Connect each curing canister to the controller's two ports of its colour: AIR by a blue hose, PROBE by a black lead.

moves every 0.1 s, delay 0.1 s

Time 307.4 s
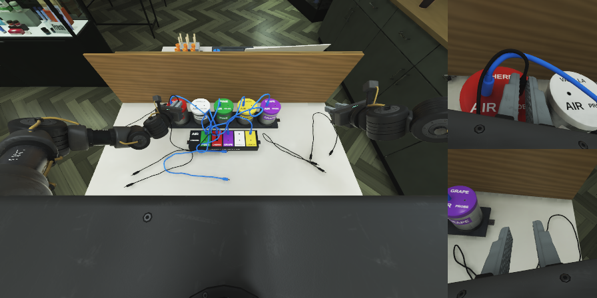C563 R606610354500560580595474519027e659551262 L445640387520532592598499479009e378586301 E500563

L499500503
L499503503500500500500
L499506503
L499508503499499501500
L499509503
L499509503498500501500
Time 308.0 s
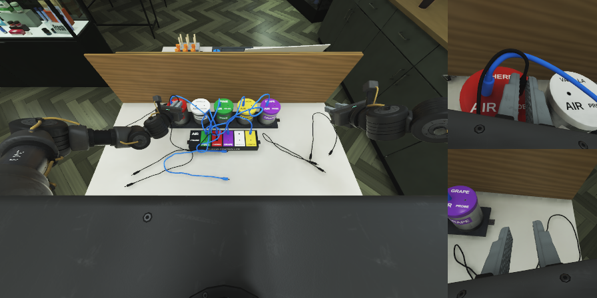C563 R606610354500560580595474519027e659551263 L445640388520532593598499479009e378587302 E500563

hold
hold
L499511503
L499513503
L499516503497500501500
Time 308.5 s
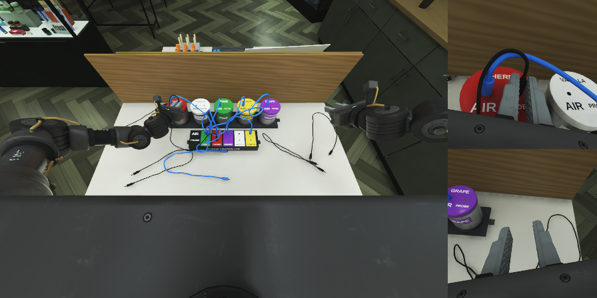C563 R606610354500560580595474519027e659551263 L445640389520532593598499479009e378587303 E500563

L499519503496500501500
L499522503
L499523503495500502500
L499524503
hold
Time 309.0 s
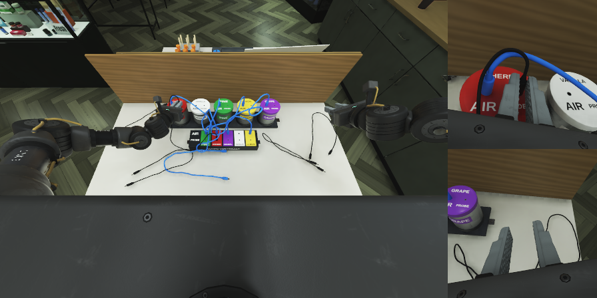C563 R606610354500559580595474519027e659551264 L444640389520531593598499480009e378588303 E500563

hold
L499519503496501502500
L499516503497500501500
L499510503498500501500
L499505503499500500500
L499501503500500500500
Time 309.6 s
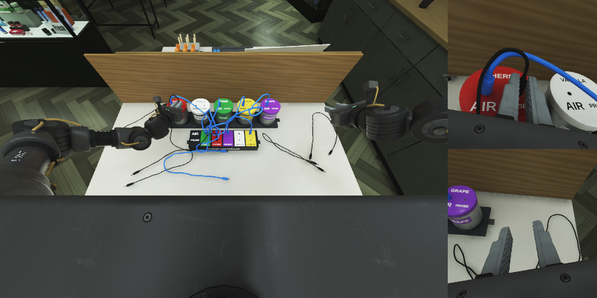C563 R606610354500560580595474519027e659551263 L445640388520531593598499480009e378588302 E500563

L499498503501499500500
L500497503
hold
hold
L500500500500500500500
R500501500
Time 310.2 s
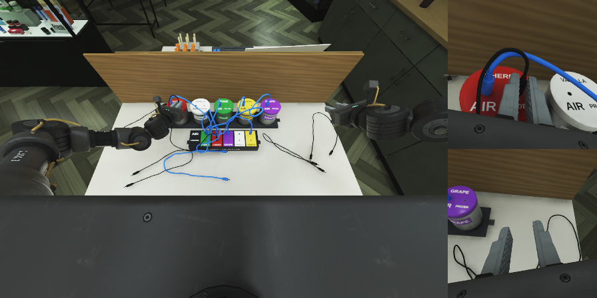C563 R606610354500560580595474519027e659551262 L445640387519531593598499480009e379588301 E500563

hold
hold
L500500500500500500515
hold
hold
hold
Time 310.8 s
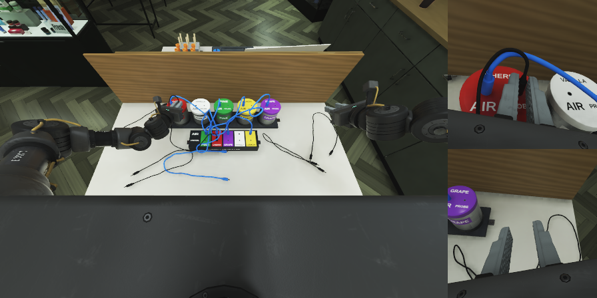C563 R606610354500560580595474519027e659551262 L445640387519531593598499480024e378588301 E500563

hold
hold
L498495494501500500500
L495489486501500499500
L492485471500499497497
L490483458499499494500
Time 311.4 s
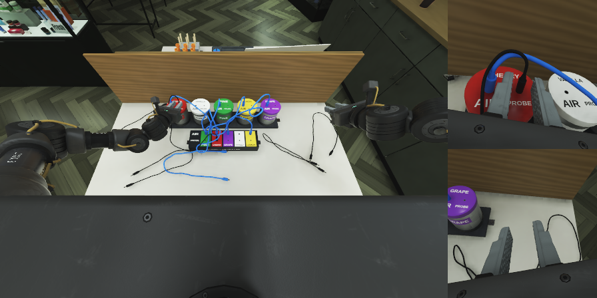C563 R606610354500560580595474519027e659551262 L443636381519531593598497480024e375587297 E500563

L488485449496497488500
L488487447493495482500e475497471
L491492449490493476500e478497473
L495496454488492472500
L499501460486491470500
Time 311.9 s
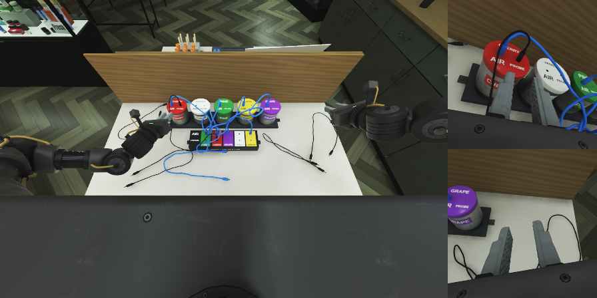C563 R606610354500560580595474519027e659551262 L439631356522536591593463492021e363586284 E500563

L501505464484490469500
L504508468483489469500
L505511470483488470500
L508514473483487472500e499503496
L509517474482486472500e500502499
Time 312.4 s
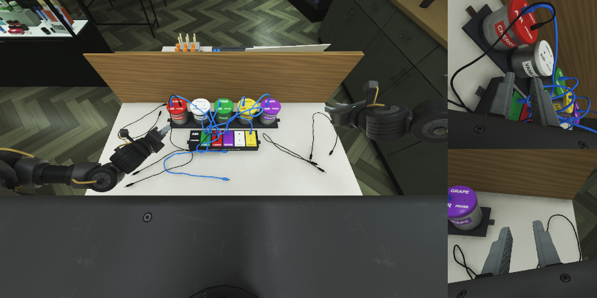C563 R606610354500560580595474519027e659551262 L441635340527548583559423525021e360586277 E500563

L510519475481485473500e502503501
L511522474480485474500e503505501
L512527474480484475500e506509502
L514531474481483476500e508513503
L514533479483485480500
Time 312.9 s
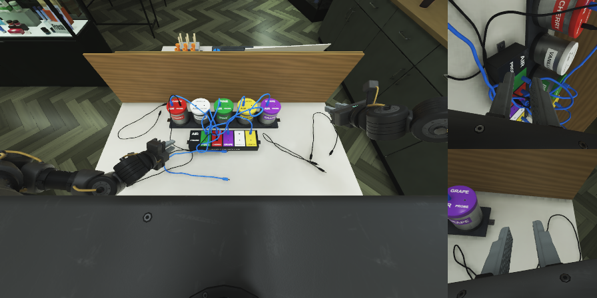C563 R606610354500560580595474519027e659551262 L447647327530561573510422562021e362590277 E500563

L513534485486487485500
L510527494491492491500
L508519500
L503509503499499499500
L501503501
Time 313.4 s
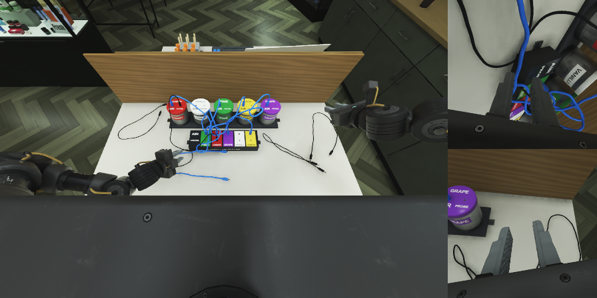C563 R606610354500560580595474519027e659551262 L452659324531566568490431572021e367595280 E500563

hold
hold
L502504504
L504508508
L507513513
L509516515499501500500
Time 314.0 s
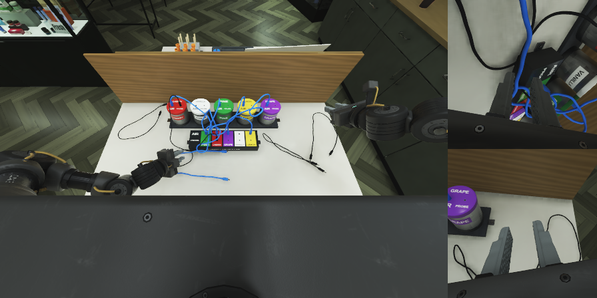C563 R606610354500560580595474519027e659551262 L452661326531566568490431572021e369596282 E500563

L508515514e510498517
L505511510
L503506505
L501502502
hold
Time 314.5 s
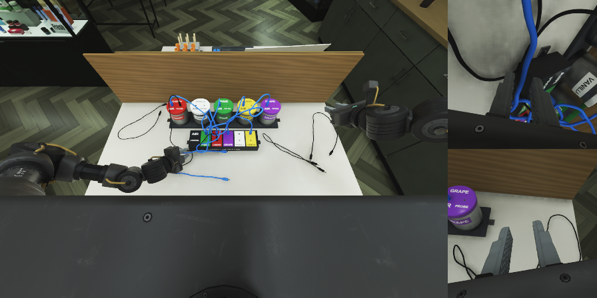C563 R606610354500560580595474519027e659551262 L455667331531567567490432572021e372596287 E500563

hold
hold
L500500500500500500479
hold
hold
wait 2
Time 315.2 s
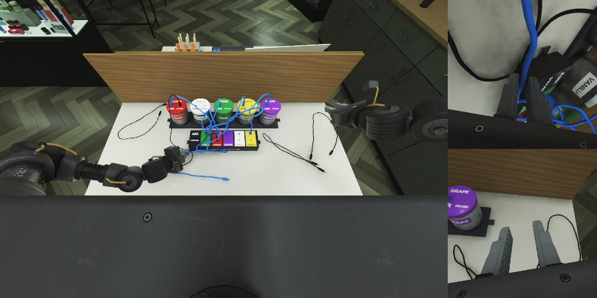C563 R606610354500560580595474519027e659551262 L456667331532567567490432572004e372596287 E500563

hold
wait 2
L493499498
L484499496
L472498494
L462497492
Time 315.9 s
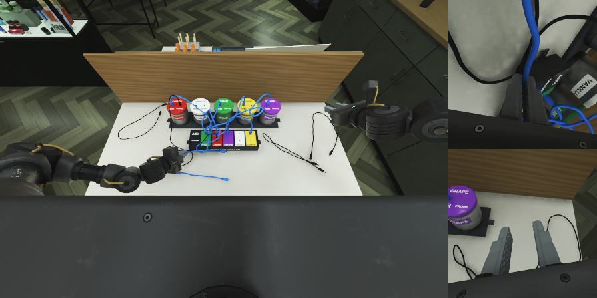C563 R606610354500560580595475519027e659551262 L451667330531567567490432572004e368593284 E500563

L453497490e470473476
L451497488e470471474
L453497489e474472474
L460497491
L471497494
